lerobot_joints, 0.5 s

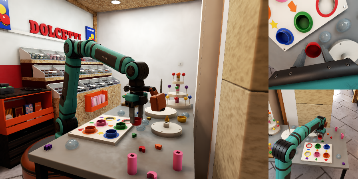R joints 1 13 95 0 72 0, 777 -7 855, 0 0 -100, 0 100 0, 49. Camera 1222 -545 1101, -64 75 -15, 76 65 1
{"j1.pos": 0.5, "j2.pos": 12.9, "j3.pos": 95.2, "j4.pos": -0.1, "j5.pos": 71.5, "j6.pos": -0.5, "grip.pos": 45}

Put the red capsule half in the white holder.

{"j1.pos": -5.7, "j2.pos": 3.0, "j3.pos": 107.7, "j4.pos": 0.0, "j5.pos": 69.1, "j6.pos": 5.7, "grip.pos": 42}
